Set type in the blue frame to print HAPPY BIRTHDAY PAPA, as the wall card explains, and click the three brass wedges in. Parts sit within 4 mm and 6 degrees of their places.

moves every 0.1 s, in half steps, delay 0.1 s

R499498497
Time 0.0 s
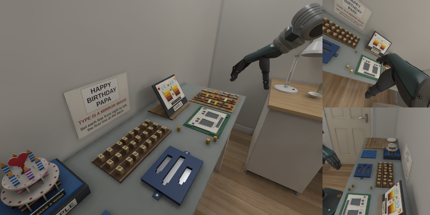C529 R581548385500600500430500571096t515488623i521606624m504606625r487607622l472604602e680483358

Rm500498500
R500500496i498500500m500481499r500489501l500498501
Ri496500500m500456485r500458494l502476507
Ri495500500m502445462r502437467l506446496
Rm502459456r503450448l507439468
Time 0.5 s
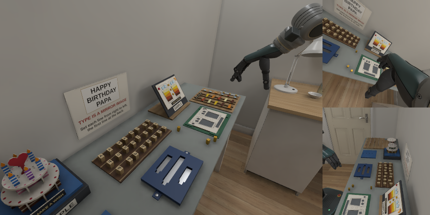C529 R581548385500600500430500571080t515488623i517606624m504561609r488562613l474576609e680483358

Ri498500500m502483469r502477457l505462455
Rl501489465
Rm500499494l500500486
Rm500500496r500500498l500502495
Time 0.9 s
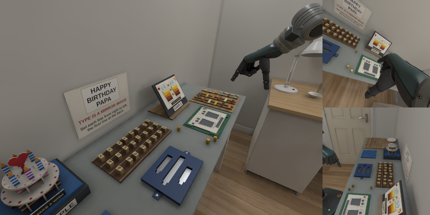C529 R581548385500600500430500571072t515488623i515605624m506544578r490539570l478538563e680483358

R499494497r500500498l500501497
R499482497r500500498e504486502
R499466497r500500498l501500499e504468502
R500452496l501500499e504458500
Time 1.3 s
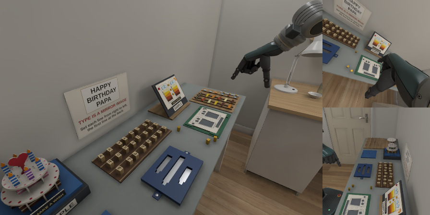C529 R581544385500600500430500571072t515488623i515605624m506544575r490539568l478539560e680479358

R500444496e505458498
R499446497r500501499e505460498
R499456497e503462499
R499462497r500501499e504466502
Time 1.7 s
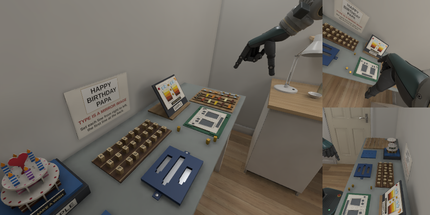C529 R581534385500600500430500571072t515488623i515605624m506544575r490540567l479539560e680470357

R499460497e504466502
R501460498e504466502
R502466496e503464504
R500480496e502472505
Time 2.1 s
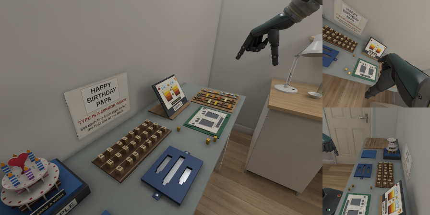C529 R581526385500600500430500571072t515488623i515605624m506544575r490540567l479539560e680461358

hold
hold
hold
hold
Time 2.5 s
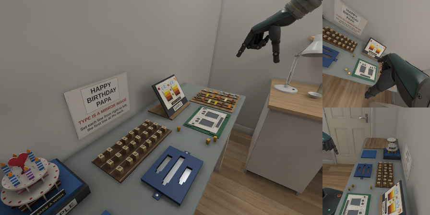C529 R581525385500600500430500571072t515488623i515605624m506544575r490540567l479539560e680459358

hold
B501499503
B506497514
B513495529
B519492544
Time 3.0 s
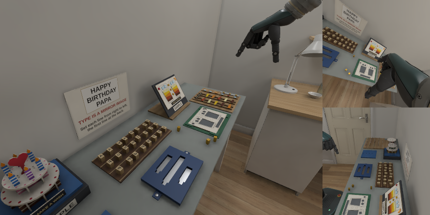C529 R578525385499600500428499569072t515488623i515605624m506544575r490540567l479539560e675459363

B525490556
B529488565
B532488571
B532488573
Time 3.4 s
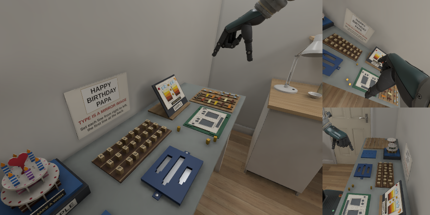C529 R553525388500600500417500556072t515488623i515605624m506544575r490540567l479539560e650459382

B532488572
B530488568
B527489561
B522491551
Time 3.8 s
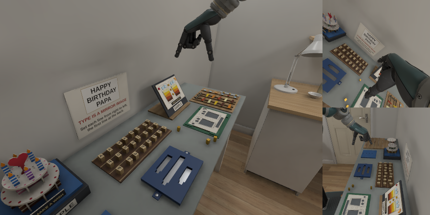C529 R521525383500600500407500538072t515488623i515605624m506544575r490540567l479539560e619459399

B516494538
B510496523
B503499509
hold
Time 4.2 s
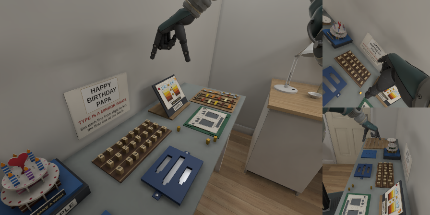C529 R506525379500600500404500528072t515488623i515606624m506544575r490540567l479539560e607459403

hold
hold
hold
hold
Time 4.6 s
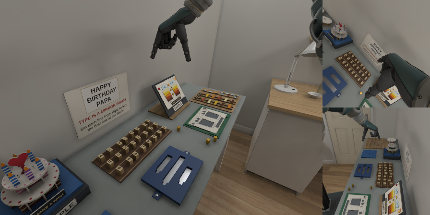C529 R508525379500600500404500528072t515488623i515606624m506544575r490540567l479539560e607459403

hold
hold
hold
R503500499
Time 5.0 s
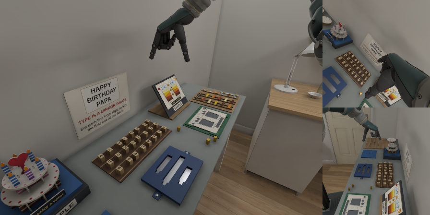C529 R507525379500600500404500528072t515488623i515606624m506544575r490540567l479539560e607459403

R504500506500502500500
R506502519499506502500
R511504532501510503500
R516508544501514503500
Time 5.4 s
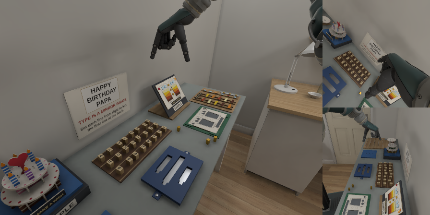C529 R508526382499600499405499531072t515488623i515606624m506544575r490540567l479539560e609462404

R522514554498518504500e534530513
R526520560498520504500e539540515
R528528564498522504500e540550518
R530538565496524503500e537558519
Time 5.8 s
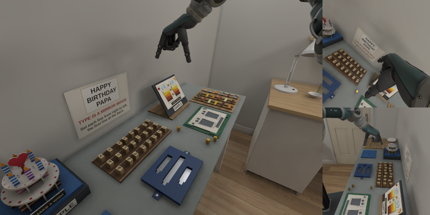C529 R512529394496600498410497543072t515488623i515606624m506544575r490540567l479539560e617470407

R530548560496522500500e535566520
R527558552496520500500e530574520
R522568540496520500500e521580520
R515574528494518499500e511582519
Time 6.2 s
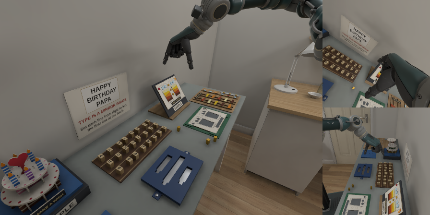C529 R518540408495600495418499558072t515488623i515606624m506544575r490540567l479539560e623485411

R507580513495514497500e502586519
R498580499495508497500e492584516
R488578485497504496500e477576515
R480576474497502496500
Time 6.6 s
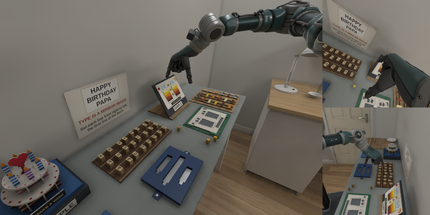C529 R519557411495599490424503565072t515488623i515606624m506544575r490540567l479539560e621503415

R473572464500500496500
R470562458502496496500e453558508
R467552454504492497500e448538505
R465540455507492499500e451530504
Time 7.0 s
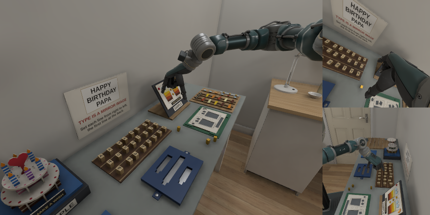C529 R513572403498599490423505564072t515488623i515606624m506544575r490540567l479539560e611516417

R467536454508492497500e447528502
R470530458508490497500e451524500
R472520463509490500500e458516499
R478516469508492502500e465510498
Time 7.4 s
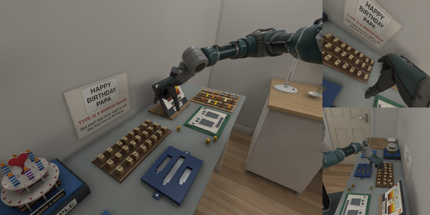C529 R506579395500600495419503559072t515488623i515606624m506544575r490540567l479539560e600521417

R484510474506494501500e470504498
R489506481504496500500
R493502487
hold
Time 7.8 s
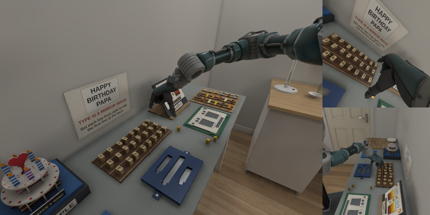C529 R502581391500600500417500556072t515488623i515606624m506544575r490540567l479539560e595522417

hold
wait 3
R502498496
R503496495
hold
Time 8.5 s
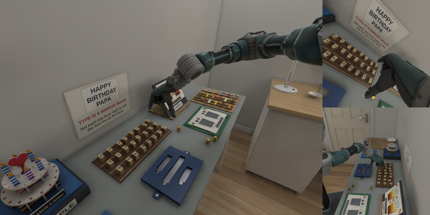C529 R502582390500600500417500556072t515488623i515606624m506544575r490540567l479539560e595523417

hold
hold
R488510492t500505501i500496501
R474522485t500510502i500490502
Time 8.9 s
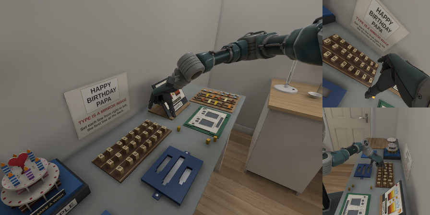C529 R501582390500600499417500556070t515489623i515604624m506544575r490540567l479539560e594523416

R454540472502502501500t500511501i500488501
R438552464502504501500t500513500i500487500
R423562457500506500500t500510500i500489500
R417566456t500511500i500488500e413550460
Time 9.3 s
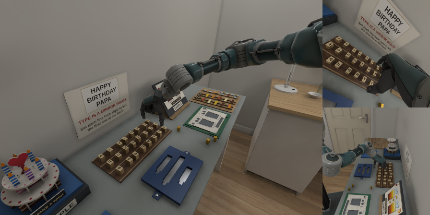C529 R488593383500600499418500558047t515504625i516588625m506544575r490540567l479539560e579533412

R427560458502504501500t500512500i500488500e422542458
R439548465501504503500t500511500i500488500e439534462
R459534475t500510500i500495500
R474522485t500507500i500495500
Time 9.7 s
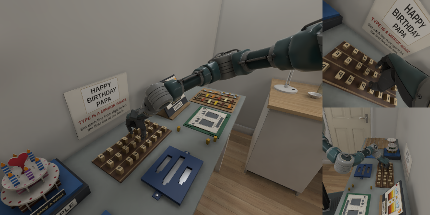C529 R475604376500600499420500560027t515517625i516575626m506544575r490540567l479539560e565540404

R488510492t501511498i501486497m500500498r500500498l500500499
Rt500499500i499498500m500500499r500500499l500499500
Rt500507499i500494499
Rt499497500i499506501m500500501r500500501l500500501
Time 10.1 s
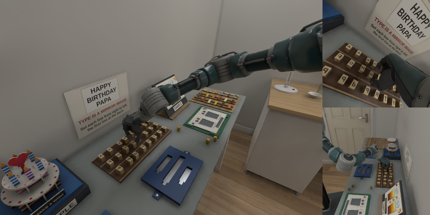C529 R473606376500600499420500560018t515523624i516568625m506544573r490540565l479539559e564541403

Rt500499500
hold
hold
hold
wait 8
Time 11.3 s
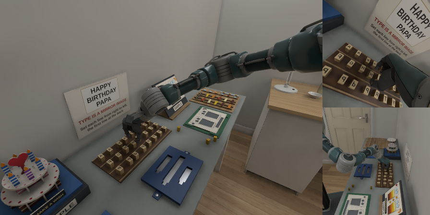C529 R473605376499600499420500560021t515522624i515572625m506544574r490540566l478539560e564541403

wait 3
R498512499500502500500t500504500i500496500
R496524500
R496528498500502500500t500501500i500498500
R501522498t501513497i502487497m500500499r500500498l500500498
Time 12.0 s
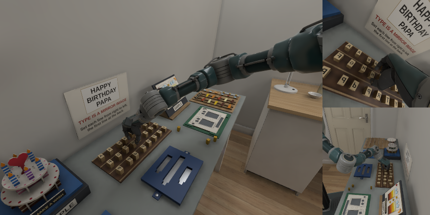C529 R472610376500600499421500561016t515525624i515569625m506544574r490540566l478539560e563543401

R503516499t500501500i500499500m500500501r500500499l500500499
R501510498t501511497i501489497m500500499r500500499
Rt501519494i502481493m500500497r500500497l501500497
Rt502521493i503479493
